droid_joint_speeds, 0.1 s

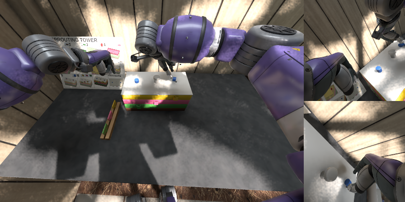R joints 118 30 -91 95 49 -114 73, 558 -194 185, -22 -45 -86, 90 -44 0, 21, tips 15 21 125, 16 72 126, 6 43 74, -10 40 66. L joints 105 50 -75 111 53 -48 43, 585 73 209, 24 -24 -94, -83 45 -33, 0, tips 21 -44 80, 17 -48 125, 6 -44 74, -10 -40 66. Torso joints 406. Base. Camera 169 -16 480, 61 -13 -78, -21 -98 0

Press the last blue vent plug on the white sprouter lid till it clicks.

[0.11, 0.07, -0.29, 0.08, 0.15, 0.17, 0.18, 0.78, 0.000, 0.000, 0.000, 0.000, 0.000, 0.000, 0.000, 0.000, 0.000, 0.000, 0.000, 0.000, -0.03, 0.00, -0.01, -0.01, -0.02, 0.02, 0.00, 1.00, 0.000, 0.000, 0.000, 0.000, 0.000, 0.000, 0.000, 0.000, 0.000, 0.000, 0.000, 0.000, 0.008, 0.000, 0.000, 0.00]
